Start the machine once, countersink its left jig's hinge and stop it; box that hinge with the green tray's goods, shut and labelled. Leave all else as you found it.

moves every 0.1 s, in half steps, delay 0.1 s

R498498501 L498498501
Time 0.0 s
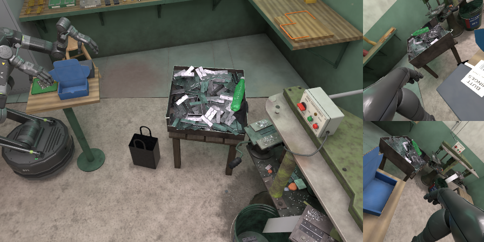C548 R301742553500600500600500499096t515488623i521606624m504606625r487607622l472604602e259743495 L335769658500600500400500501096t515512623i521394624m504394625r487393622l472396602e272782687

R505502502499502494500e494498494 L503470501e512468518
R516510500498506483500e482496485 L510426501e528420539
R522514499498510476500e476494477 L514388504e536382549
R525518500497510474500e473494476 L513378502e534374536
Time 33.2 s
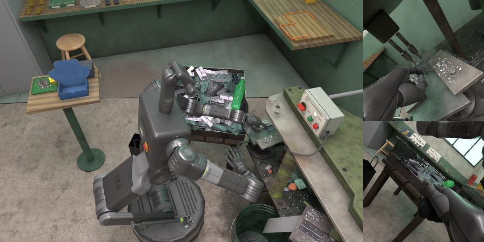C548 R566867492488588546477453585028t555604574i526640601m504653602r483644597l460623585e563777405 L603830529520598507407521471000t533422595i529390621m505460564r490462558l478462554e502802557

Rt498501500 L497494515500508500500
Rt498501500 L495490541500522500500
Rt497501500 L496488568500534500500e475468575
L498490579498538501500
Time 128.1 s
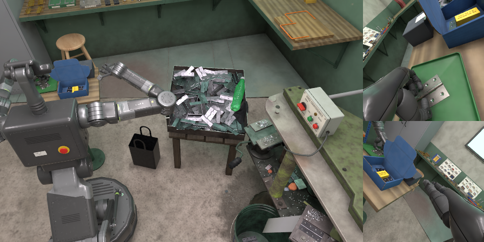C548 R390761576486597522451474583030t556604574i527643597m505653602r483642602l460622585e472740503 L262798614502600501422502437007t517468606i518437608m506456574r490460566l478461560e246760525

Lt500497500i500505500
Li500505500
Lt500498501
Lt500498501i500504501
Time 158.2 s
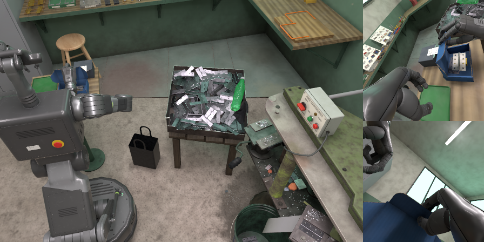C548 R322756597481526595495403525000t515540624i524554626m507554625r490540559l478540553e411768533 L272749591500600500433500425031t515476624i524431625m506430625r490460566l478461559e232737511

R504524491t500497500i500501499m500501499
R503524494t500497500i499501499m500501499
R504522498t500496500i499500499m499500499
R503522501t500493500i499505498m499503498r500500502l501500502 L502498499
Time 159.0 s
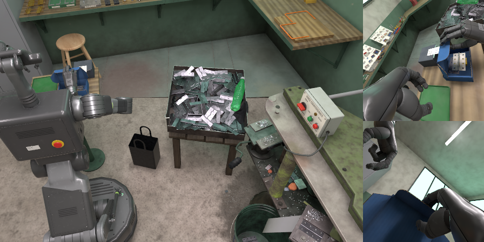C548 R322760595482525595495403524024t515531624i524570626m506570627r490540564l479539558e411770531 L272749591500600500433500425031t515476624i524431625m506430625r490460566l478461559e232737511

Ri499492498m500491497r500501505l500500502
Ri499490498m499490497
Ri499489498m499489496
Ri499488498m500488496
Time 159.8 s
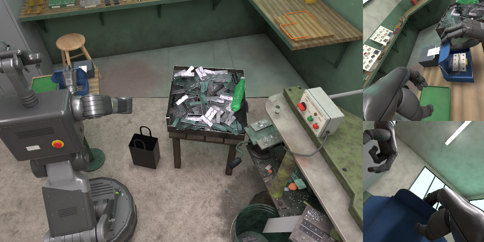C548 R323757593482530594494405529042t515517625i523573624m506573623r490541568l479539560e412769532 L276749593500600501433500425049t515485624i524421625m506421625r490460566l478461559e233737513

R527448483470490491500i500509501m500510500r500500499 L540498515503500501500
R539450488458482486500m500507500r500500498 L539498513
R546454493450476484500i501502501m500503502e575430525 L538500515
R548460501446474482500m500500502e580410529 L538500515503498501500
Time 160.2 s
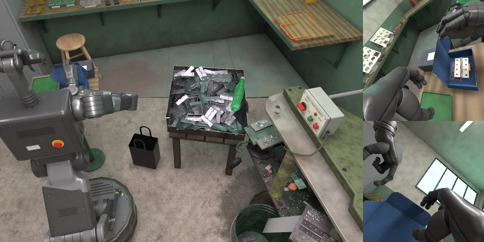C548 R329750591476552582484415550053t515513625i523580625m506582624r490541567l479539560e423761535 L282749595499600501433501425052t515487624i524420625m507420625r490460566l478461559e238737516

R542466506447472479500e573400528 L537500518
R536474516450470475500 L536502515503500501500
R530482522455466472500 L533504514
R523488533459462468500 L529508511503500501500
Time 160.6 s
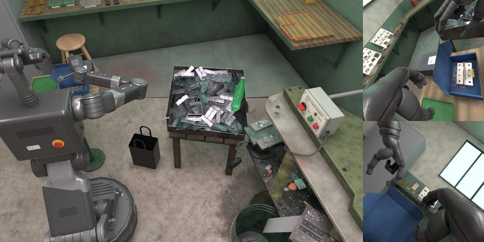C548 R336746593473579555460439569053t515513625i524580625m506580625r490541567l479539560e435742539 L289750599499600503434501425052t515487624i524420625m507420625r490460566l478461559e242737519

R518492540463458466500 L523512508
R513498548465456465500 L516516505
R512500551466458466500 L510516501
R507502551466458466500 L507518501
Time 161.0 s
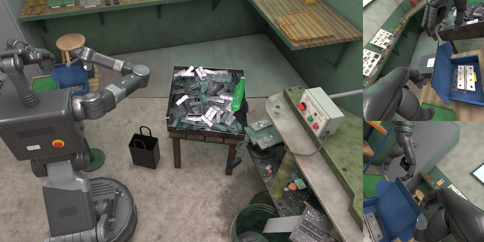C548 R340746601482595527430468564053t515513625i524580625m506580625r490541567l479539560e437726543 L293753601499600503434502425052t515487624i524420625m507420625r490460566l478461559e244738520

R505506547468458467500 L506520499
R503514539472462470500 L504522500
R502526529479470478500 L504522498
R500542516488482486500 L504522498
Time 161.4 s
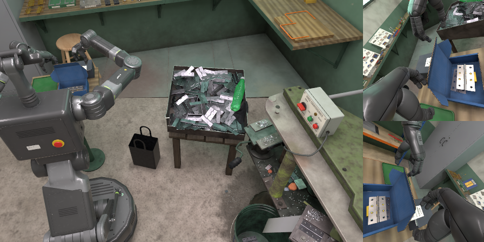C548 R341749608497600505413495548053t515513625i524580625m506580625r490541567l479539560e425719550 L294758601499600503434502425052t515487624i524420625m507420625r490460566l478461559e245741519

R498556505495494496500 L505522497
R497566499 L506522499
R497558499 L506520499
R499538498 L502512499
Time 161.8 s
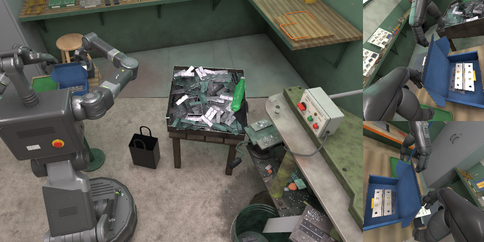C548 R341761609499600503411498546053t515513625i524580625m506580625r490541567l479539560e423725550 L295762601499600503434502425052t515487624i524420625m507420625r490460566l478461559e245743519

hold
L499498498
hold
hold
hold
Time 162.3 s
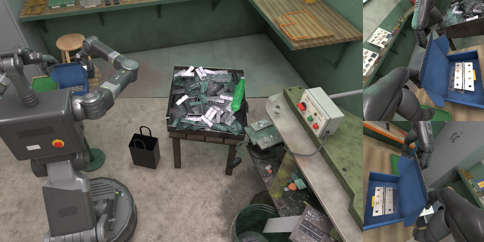C548 R341763609499600503411498546053t515513625i524580625m506580625r490541567l479539560e423726550 L295763601499600503434502425052t515487624i524420625m507420625r490460566l478461559e245743519

hold
R498498496
L498496496
hold
R499498498
hold
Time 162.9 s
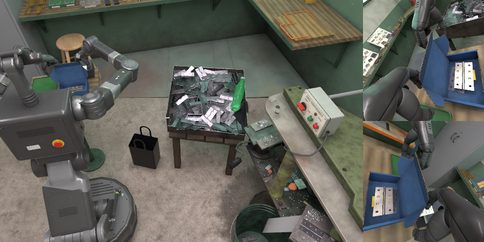C548 R341763609499600503411498546053t515513625i524580625m506580625r490541567l479539560e423726550 L295763601499600504434502425052t515487624i524420625m507420625r490460566l478461559e245743519

R499496498t500501500i500499500m500499500
R502472499t500505500i500495500m500495500
R503436501
R503416496504502503500t500505500i500495500m500496500
R499422487506506506500t500502500i500499500m500499500e513464499
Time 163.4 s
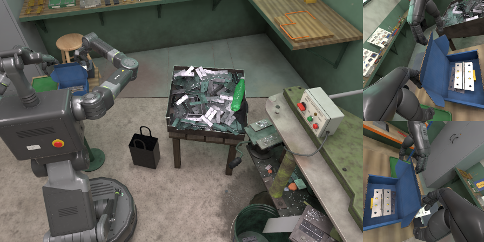C548 R341754610498600504411497546043t515518625i524575625m506576625r490541567l479539560e423722550 L295763601499600503434502425052t515487624i524420625m507420625r490460566l478461559e245743519

R498446476515518515500t501506499i500497500m500497500r500500498l500500499e539484488 Le496494500
R496466468522530524500t501500500i500499500m500501500r500500499l500499500
R495482457528536530500t500504500i500497500m500498500l500500499
R494486451529538532500t500499500i499500500m500499500r500500501l500500501
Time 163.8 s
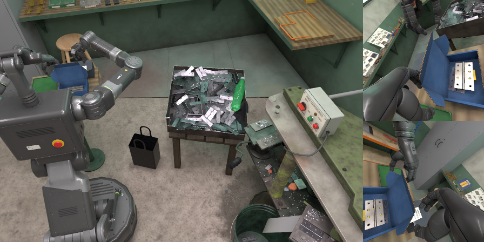C548 R340746605487598518422479559038t515521624i524573625m506575625r490541565l479539559e433721546 L295763601499600504434502425052t515487624i524420625m507420625r490460566l478461559e244742519

R491490450529538532500i500501500m500499500
R489490451529538532500i500501500
R486492458529538532500
R483492461529538532500
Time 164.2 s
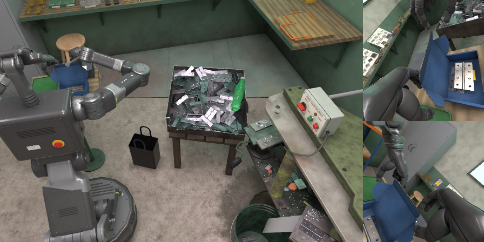C548 R338744597475588541446452569038t515520624i524574625m506573625r490541566l478539560e438730541 L295763601499600503434502425052t515487624i524420625m507420625r490460566l478461559e245743519

R472494470527540528500
R461496478523540521500
R442502493521544513500
R430510509518544508500
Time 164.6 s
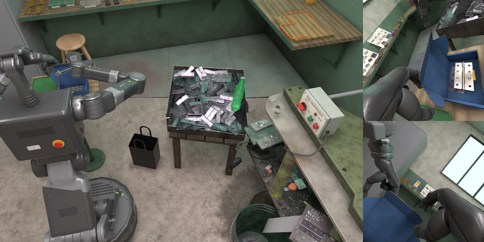C548 R331743593476575562473434570039t515520624i524574625m506573625r490541566l478539560e426743544 L295763601499600503434502425052t515487624i524420625m507420625r490460566l478461559e245743519

R435518520512536505500
R456524524507522501500e428516510
R479528528
R491528530
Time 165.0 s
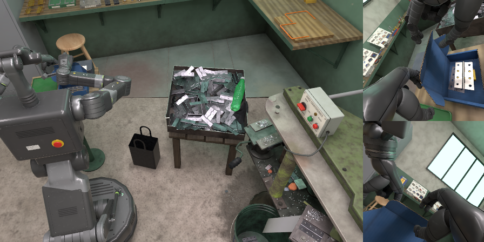C548 R321747598486571569487429569039t515520624i524574625m506573625r490541566l478539560e410748547 L295763601499600504434502425052t515487624i524420625m507420625r490460566l478461559e245742519

R496524523
L502498499
hold
hold
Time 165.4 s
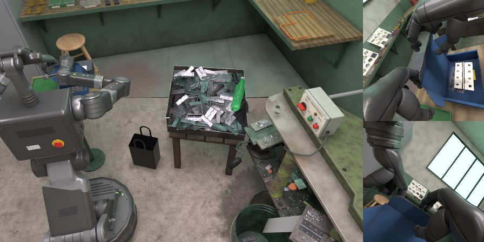C548 R321750601486571569487429569039t515520624i524574625m506573625r490541566l478539560e409749546 L295763601499600503434502425052t515487624i524420625m507420625r490460566l478461559e245742518

hold
Rt500503500i500496500m500497500
Rt500505500i500495500m500496500
Ri500495500m500496500
R501498497503500501500t500504500i500495500m500496500
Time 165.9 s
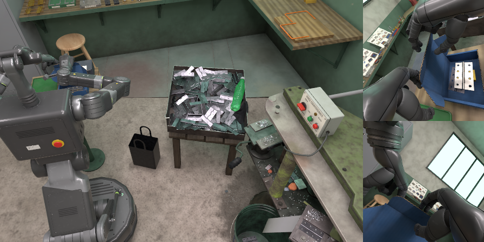C548 R321750601486571569486429569030t515524624i524569625m506570625r490541566l478539560e409749546 L295763601499600503434502425052t515487624i524420625m507420625r490460566l478461559e245742519

Rt500503500i500495500m500496500
Rt500503500i500495500m500496500
Rt500504500i500495500m500496500
R501500497503500501500i500495500m500496500
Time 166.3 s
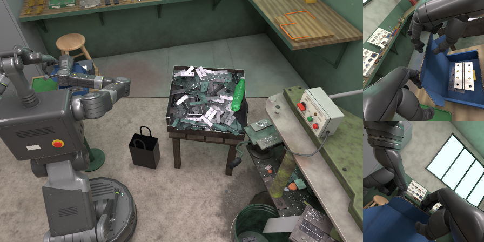C548 R321750601486570570487428569021t515528624i524562625m506565625r490541566l478539560e409749546 L295763601499600504434502425052t515487624i524420625m507420625r490460566l478461559e245742519

R502504495516500505500t500504500i500495500m500496500
R503510489531500506500t499504500i500495500m500496500
R505514484539500508500t499504500i500494500m500496500e511530483
R505514484541500507500t500504500i500494500m500496500e509528484
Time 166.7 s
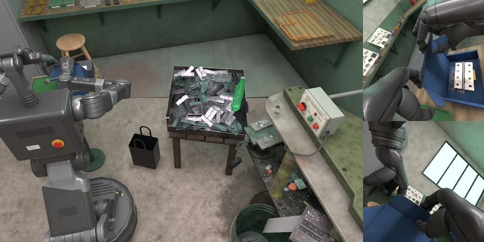C548 R321752600484557581489418556010t515533624i524556626m506559625r490541566l478539560e411754544 L295763601499600503434502425052t515487624i524420625m507420625r490460566l478461559e245742519

R504516486537500509500t500504500i500494499m500496500e505526484
R503516489533500507500t500504500i500498499m500495500
R501518490532500508500t500504500m500495500
R501518490531500506500t500499500m500495500
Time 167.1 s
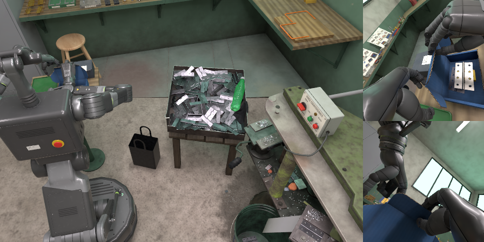C548 R322754599482536592493407535001t515537624i524553625m506554625r490541566l478539560e412758540 L295763601499600504434502425052t515487624i524420625m507420625r490460566l478461559e245742519

R501518493525500504500t500502499i499497499m500500499r500500499l501500499
R501516497518500504500t501507497i498494498m500498497r500500497l501500498
R501518497515500503500t501512496i498493498m500496497l501500497
R501518497514500504500r500500497
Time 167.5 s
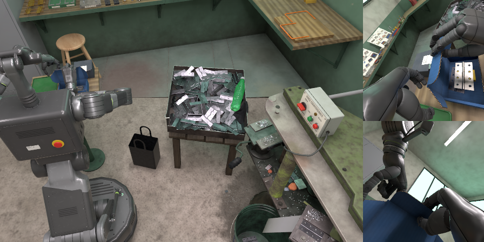C548 R322756598481521596496402521000t515541623i524554626m507555625r490541564l479539558e411761539 L295763601499600504434502425052t515487624i524420625m507420625r490460566l478461559e245742519

Ri498491497m499494497r500500497l501500497
Rt501506498i498490496m499493497r500500497
R499508503499500498500r500500497l500500498
Rr500500497l500500498
